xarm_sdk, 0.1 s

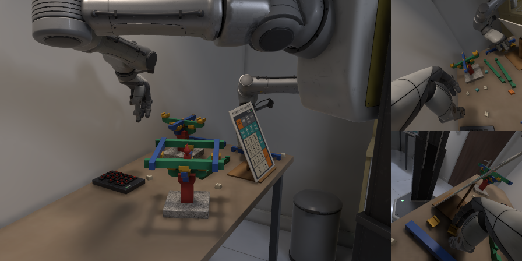R 548 -65 808, -13 -7 -99, -69 73 4, 32, tips 15 27 134, 25 75 135, 7 75 135, -11 44 72. L 578 338 994, 0 0 -100, -79 62 0, 36, tips 14 -25 134, 26 -76 135, 7 -77 135, -10 -44 71. Base. Camera -507 711 1288, 85 -44 -29, -46 -89 0
right.set_servo_cartesian([547.6, -64.7, 807.8, 177.5, -8.1, -136.3])
right.set_gripper_position(262)
right.move_thumb(14.6, 26.7, 134.1)
right.move_index(25.2, 74.7, 135.4)
right.move_middle(7.0, 75.0, 135.1)
right.move_ring(-10.7, 43.7, 71.6)
left.set_servo_cartesian([578.2, 338.2, 993.9, -179.9, 0.1, -128.2])
left.set_gripper_position(292)
left.move_thumb(14.3, -24.6, 134.3)
left.move_index(26.0, -76.0, 135.4)
left.move_middle(7.1, -76.8, 135.4)
left.move_ring(-10.4, -43.8, 70.9)
base.move(0.0, 0.0, 0.0)

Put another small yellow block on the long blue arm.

right.set_servo_cartesian([545.2, -65.9, 800.1, 177.5, -8.1, -136.2])
right.move_thumb(14.4, 26.8, 134.5)
right.move_index(25.6, 74.4, 135.5)
right.move_middle(6.8, 75.2, 135.2)
right.move_ring(-10.7, 43.7, 70.8)
left.move_thumb(14.5, -24.7, 134.3)
left.move_index(26.0, -76.1, 135.4)
left.move_middle(7.1, -77.2, 134.8)
left.move_ring(-10.4, -43.7, 70.5)
